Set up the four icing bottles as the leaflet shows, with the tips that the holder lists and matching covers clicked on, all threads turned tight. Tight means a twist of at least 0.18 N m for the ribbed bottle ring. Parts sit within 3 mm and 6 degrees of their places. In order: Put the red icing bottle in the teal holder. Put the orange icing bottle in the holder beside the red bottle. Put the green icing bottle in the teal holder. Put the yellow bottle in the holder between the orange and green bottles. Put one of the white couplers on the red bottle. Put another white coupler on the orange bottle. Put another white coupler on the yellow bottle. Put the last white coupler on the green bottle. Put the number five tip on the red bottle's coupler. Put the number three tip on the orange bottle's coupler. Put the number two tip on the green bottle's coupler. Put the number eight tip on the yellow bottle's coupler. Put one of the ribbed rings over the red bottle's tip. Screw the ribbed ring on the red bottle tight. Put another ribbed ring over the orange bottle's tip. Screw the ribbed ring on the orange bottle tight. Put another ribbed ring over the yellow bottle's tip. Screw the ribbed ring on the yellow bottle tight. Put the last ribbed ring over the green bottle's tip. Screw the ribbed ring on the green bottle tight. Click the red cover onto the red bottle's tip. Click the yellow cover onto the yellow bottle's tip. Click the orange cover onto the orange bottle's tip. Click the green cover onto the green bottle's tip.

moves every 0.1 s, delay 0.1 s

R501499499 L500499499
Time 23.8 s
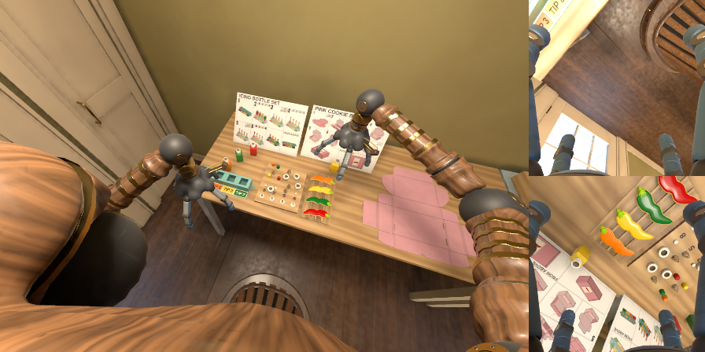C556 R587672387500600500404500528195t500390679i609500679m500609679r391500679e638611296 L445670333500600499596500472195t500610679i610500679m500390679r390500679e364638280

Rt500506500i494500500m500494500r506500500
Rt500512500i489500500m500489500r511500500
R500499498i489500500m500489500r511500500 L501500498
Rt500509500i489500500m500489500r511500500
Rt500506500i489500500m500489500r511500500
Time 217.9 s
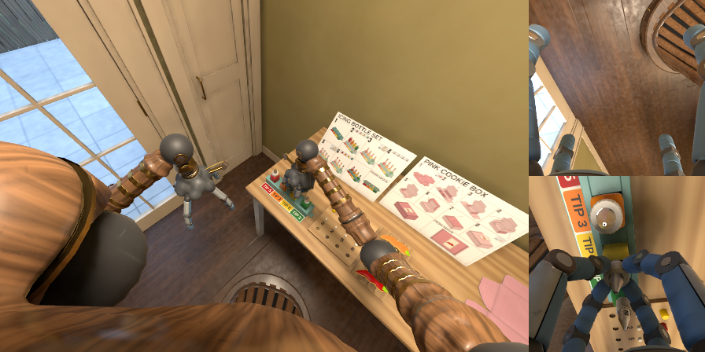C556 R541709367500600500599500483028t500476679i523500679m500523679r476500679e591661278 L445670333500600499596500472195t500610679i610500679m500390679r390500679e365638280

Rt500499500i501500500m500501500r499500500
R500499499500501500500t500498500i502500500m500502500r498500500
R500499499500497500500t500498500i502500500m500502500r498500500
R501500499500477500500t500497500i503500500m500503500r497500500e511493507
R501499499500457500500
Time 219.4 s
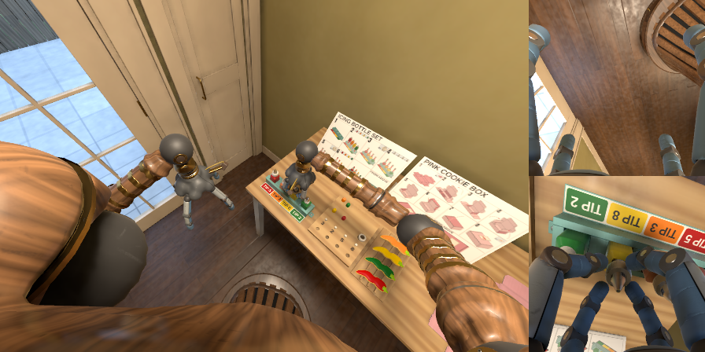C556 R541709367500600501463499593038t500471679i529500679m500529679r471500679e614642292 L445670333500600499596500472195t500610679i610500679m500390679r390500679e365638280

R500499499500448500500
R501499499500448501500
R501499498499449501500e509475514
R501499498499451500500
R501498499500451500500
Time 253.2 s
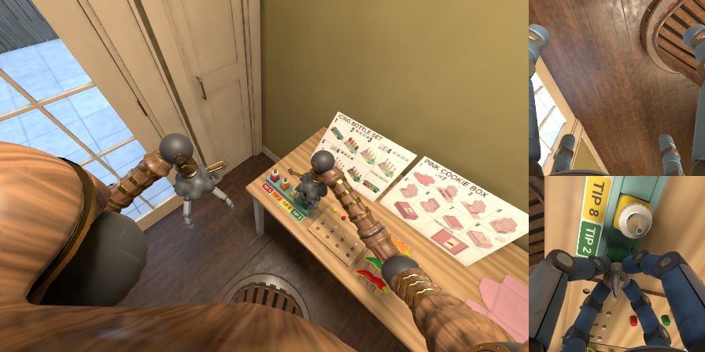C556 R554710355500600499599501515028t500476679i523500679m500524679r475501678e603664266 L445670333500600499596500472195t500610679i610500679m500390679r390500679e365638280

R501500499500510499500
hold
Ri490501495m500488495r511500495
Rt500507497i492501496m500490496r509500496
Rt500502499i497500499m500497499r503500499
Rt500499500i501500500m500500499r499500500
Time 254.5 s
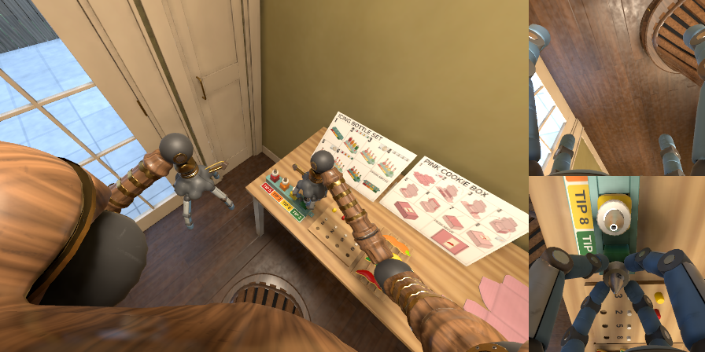C556 R554710355500600499600500503036t500472679i527500679m500528679r471500679e601665266 L445670333500600499596500472195t500610679i610500679m500390679r390500679e365638280

R502499499500446501500e531478514
R501499498500446501500
R501498499500446500500e529474517
R501499499500446500500
R501499499499447501500e525471518
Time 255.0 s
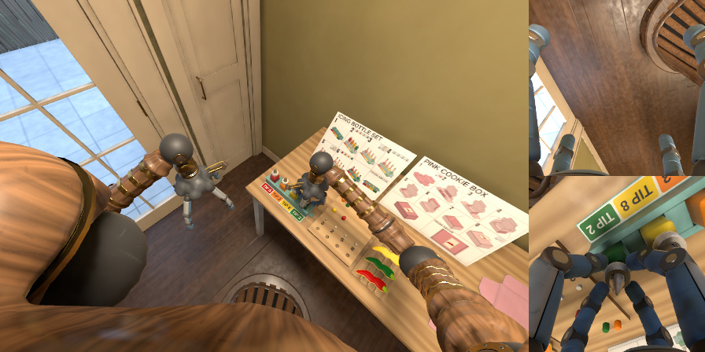C556 R553710355501600501548499588037t500471679i529500679m501529679r471500679e617653274 L445670333500600499596500472195t500610679i610500679m500390679r390500679e365638280

R501498498499447501500
R501498499500447501500
R501499499500447501500e518470519
R501499499499446500500
R500498499499447500500
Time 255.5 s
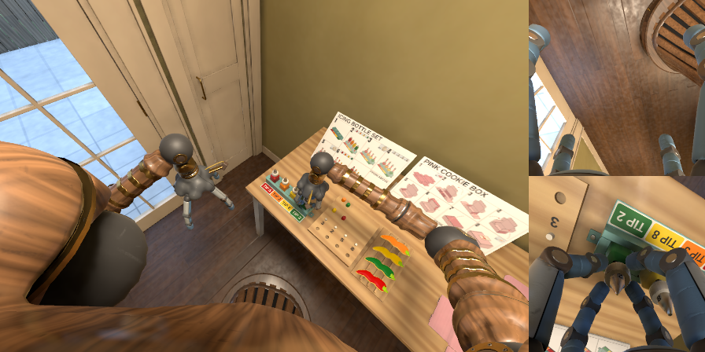C556 R553710355501600501449499586037t500471679i529500679m501529679r471501679e630637283 L445670333500600499596500472195t500610679i610500679m500390679r390500679e365638280

R500498499500449501500e511471517
R501499498500449501500
R501499498500449500500
R500498499500450500500
R500498499500451501500e503473516
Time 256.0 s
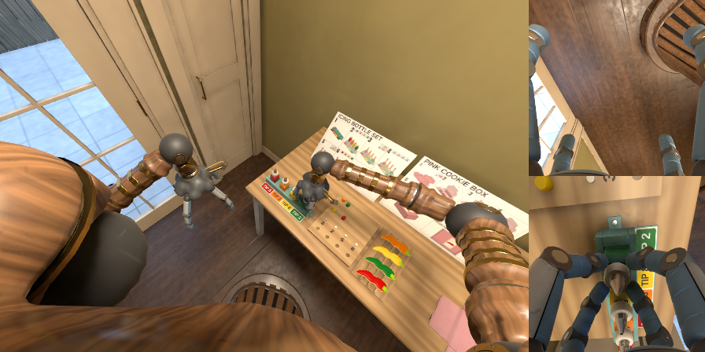C556 R553710354500600501400500502037t500471679i529500679m501529679r471500679e635620292 L445670333500600499596500472195t500610679i610500679m500390679r390500679e365638280

R501499499500451501500
R501499499500451500500
R501499499500452500500
R501498499500452500500
R500499498500458500500e497479513
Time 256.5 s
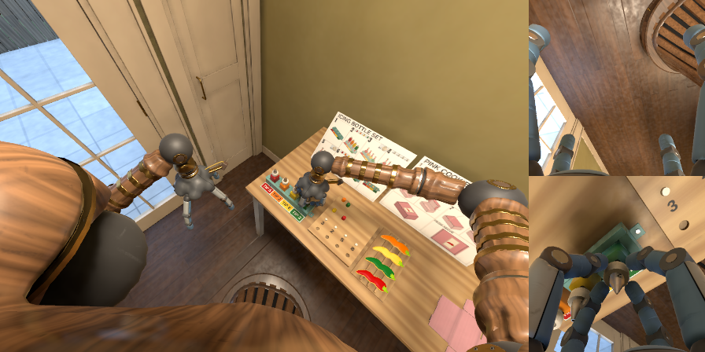C556 R553710355500600500441500419037t500471679i529500679m500529679r471500679e637607300 L445670333500600499596500472195t500610679i610500679m500390679r390500679e365638280

R500499499500476500500
R501499499
hold
hold
Rt500504500i496500500m500495500r504500500
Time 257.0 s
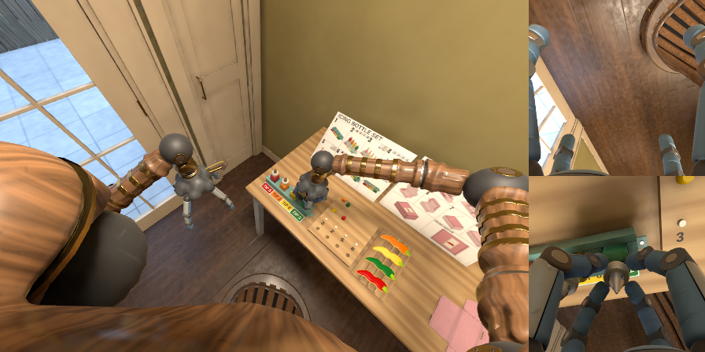C556 R553710354500600500477500403037t500471679i529500679m500529679r471500679e636601303 L445670333500600499596500472195t500610679i610500679m500390679r390500679e365638280

Rt500505500i495500500m500494500r505500500
Rt500505500i495500500r505500500
Rt500500499i494500500m499494500r506499500
R501499499500501500500t500502499i498500499m499497499r502499499
R501500499500504500500t500506498i494500497m499492496r507500497
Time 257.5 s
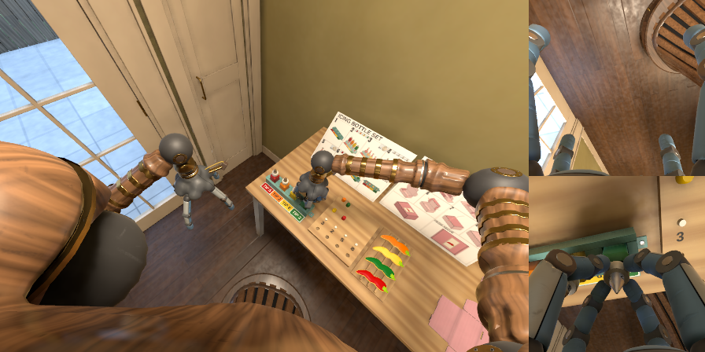C556 R553710354500600500477500403031t500474680i525500680m501525680r474500680e636601303 L445670333500600499596500472195t500610679i610500679m500390679r390500679e365638280

R501501499500521500500t500510496i489501494m500488493r512500493
R500501499500539500500t500511495i486501493m500485492r515500492
R500501498500547500500i487500493
R501500498500549500500m499485492e499523488
R501500499501549500500r513499493
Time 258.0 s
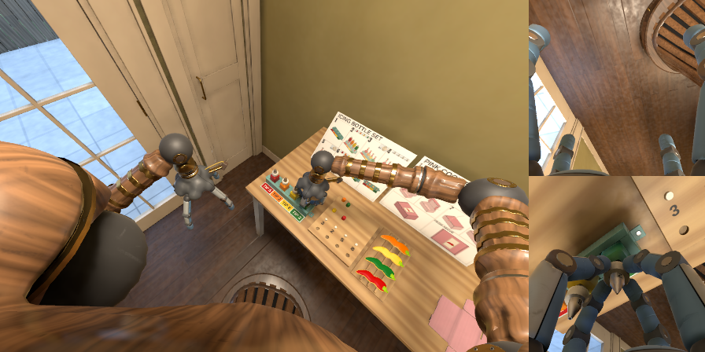C556 R553710354500600500432499426028t500476679i524500679m501524679r476501679e637608299 L445670333500600499596500472195t500610679i610500679m500390679r390500679e365638280

R501500499501549500500
R500500499500549500500e495525488
R500500499500550500500
R501500499500551500500
R501500499500552500500e491526486
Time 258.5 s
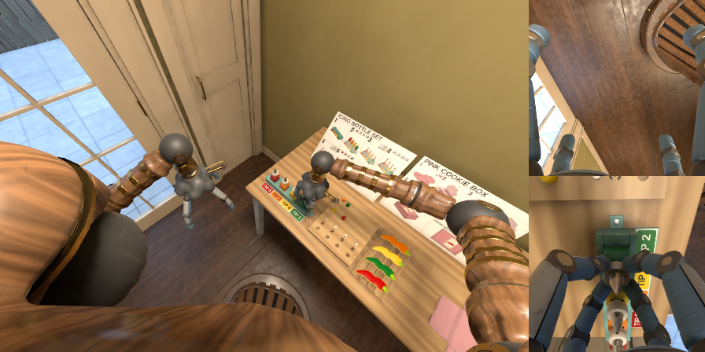C556 R553710355500600500401500514028t500476679i524500678m501524679r475501679e635622291 L445670333500600499596500472195t500610679i610500679m500390679r390500679e365638280

R500500499500551500500
R501500499501551500500
R501500499501551499500
R501500499500551499500e483526486
R501500499500551500500
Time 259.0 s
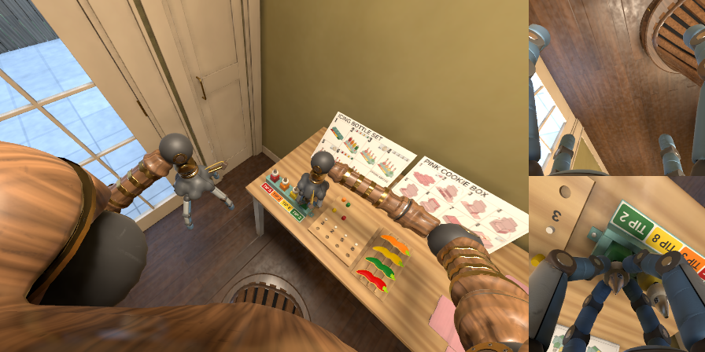C556 R553710355500600500458500591028t500476679i524500678m501523679r475501679e629638282 L445670333500600499596500472195t500610679i610500679m500390679r390500679e365638280

R501500499500551500500e480526485
R501500498501543499500m498486493r514498493
R501500498501532499500
R501500498500527500500e488512494
R501500499500526500500
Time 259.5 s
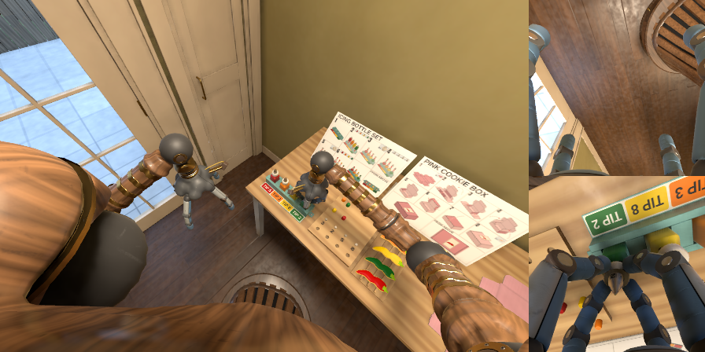C556 R554710355500600500541500591028t500476679i524499678m501523679r476501679e619652274 L445670333500600499596500472195t500610679i610500679m500390679r390500679e365638280

R501500499500525499500
R500499498500525499500i487503494m496486493r513497494
R500499498501525500500e487510494
R501499499501525500500i487505494m493486493r512494494
R501499499500526499500
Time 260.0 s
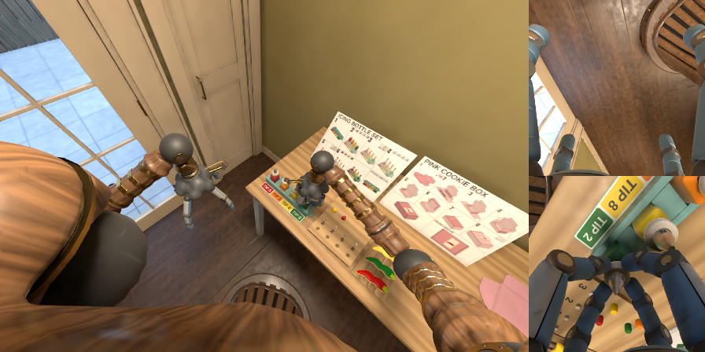C556 R554710355500600499579500561027t500476679i524497679m504523679r476503678e612658270 L445670333500600499596500472195t500610679i610500679m500390679r390500679e365638280

R501499499500526499500i487508493m492486493r511492494
R501499499501526500500e487508495
R501499498501526500500i487510494m490486493r511491494
R501499499500526500500i488512494r511490494
R501499499500527500500e487506498
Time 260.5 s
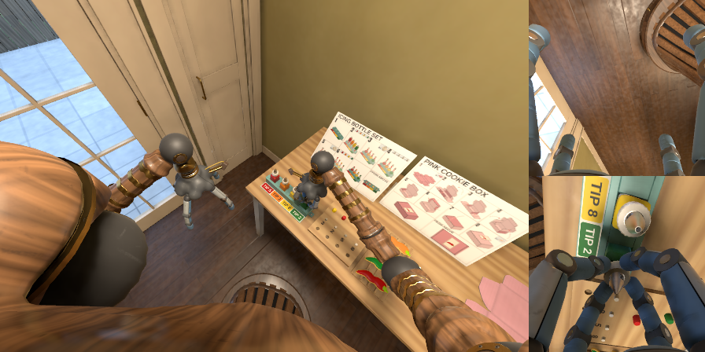C556 R554710355500600500599500516027t500476679i524494678m506523679r477503678e604663266 L445670333500600499596500472195t500610679i610500679m500390679r390500679e365638280

R500500497500490500500m487487493r512489494
R500499497
hold
Ri492501496m490489494
hold
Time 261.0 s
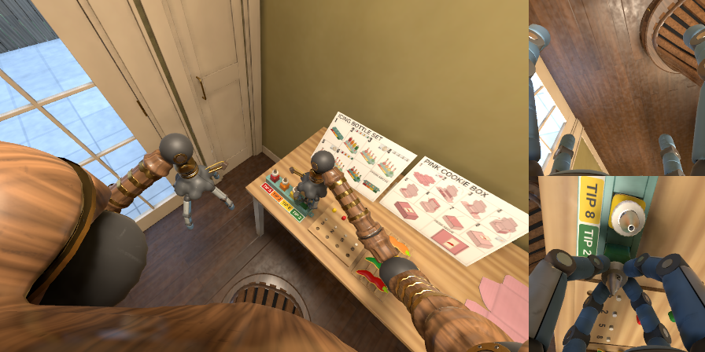C556 R554710355500600499599500515027t500475679i521504677m503521678r475502679e603663266 L445670333500600499596500472195t500610679i610500679m500390679r390500679e365638280

R500500497500504500500i493499496
R500500497500511500500
R500500497500516500500
R499500497500518500500e492504498
R499500498500515500500t501512494i492502497m490490495r514489493
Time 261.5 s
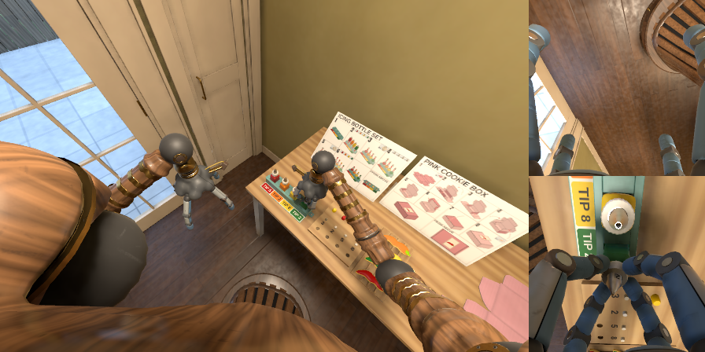C556 R554710355499600499600500498027t500474680i523501678m502521678r476504678e601665265 L445670333500600499596500472195t500610679i610500679m500390679r390500679e365638280

Ri489503496m494491495
hold
Rt501512494i488502494m494489494r512493494
hold
Rt500506497i494501497m497494497r506497497
R500500498500501500500t500499500i500500501m500500501r501500500
Ri501500500m500501500r499500500
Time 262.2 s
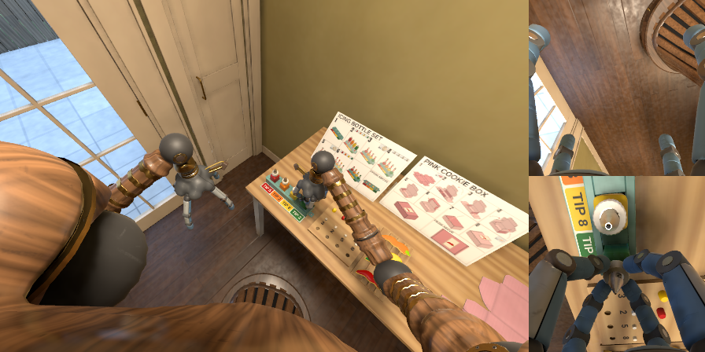C556 R554710355500600499599500489028t500475679i525500679m501522678r477500678e599666265 L445670333500600499596500472195t500610679i610500679m500390679r390500679e365638280

Rt500498500i501500500m499502500r498499500
R500500499500501500500t500498499i502500499m499502499r497499499
Rt500497500i502500500m499502500r497499500
R501497499t500497500i505500500m499506500r495500500
R501492498i504500500r496500501
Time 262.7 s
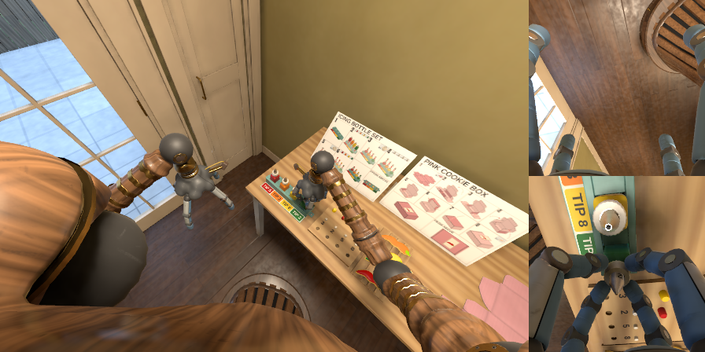C556 R554710354500600499599500487035t500471679i528500679m500526679r474500678e599666265 L445670333500600499596500472195t500610679i610500679m500390679r390500679e365638280

R501484498
R501475499i501500500m500502500
R505472498500497500500e515489512
R513474495500492500500r499500500e531482511
R523482492500483500500e544477505
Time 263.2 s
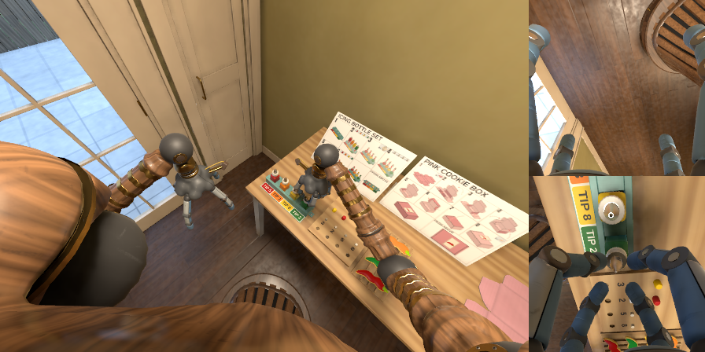C556 R555699354500600500600500491041t500470679i531500679m500530679r470500679e602663268 L445670333500600499596500472195t500610679i610500679m500390679r390500679e365638280

R532493488500472501500e546478495
R538502486499464501500e543482486
R539511486499459501500e540482482
R539518486500456500500e540480480
R538522486500455500500e539478480
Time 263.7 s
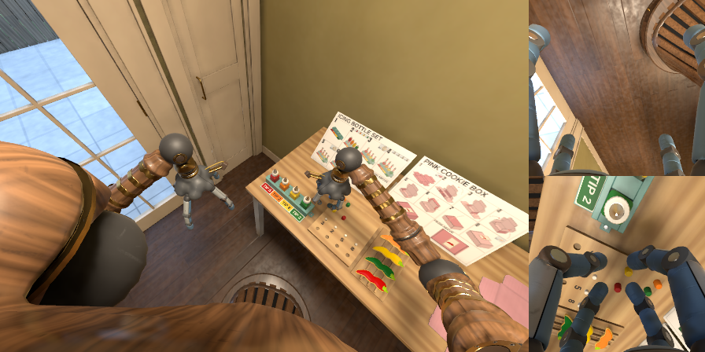C556 R573700348500600500586500552041t500470679i531500679m500531679r470500679e625653263 L445670333500600499596500472195t500610679i610500679m500390679r390500679e364638280

R537524486499455500500e536476482
R537524487499456500500e533475483
R537525487500457501500e531474484
R533524488500464501500e521484483
R526523490500478500500e508497485
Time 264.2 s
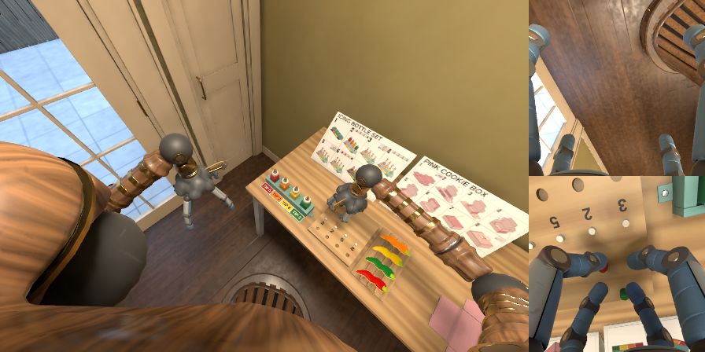C556 R593714341500600500518500598041t500470679i531500679m500531679r469500679e645639252 L445670334500600499596500472195t500610679i610500679m500390679r390500679e364638280

R517521493500490500500
R507515496
R502508498500499500500
R500503499
hold
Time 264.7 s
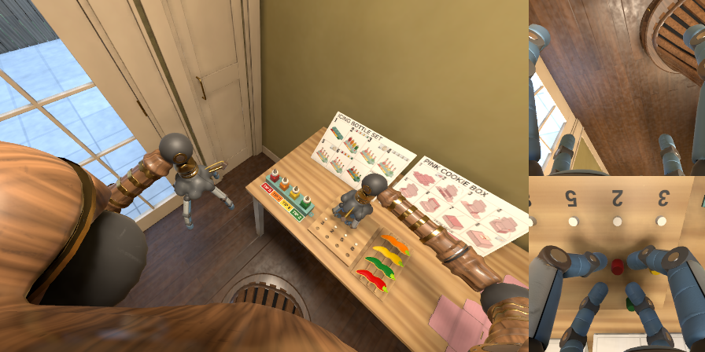C556 R600722339499600500502500600041t500470679i531500679m500531679r469500679e647639247 L445670334500600499596500472195t500610679i610500679m500390679r390500679e364638280

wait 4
R499499499
hold
hold
R499495500
R497490500
R491483502
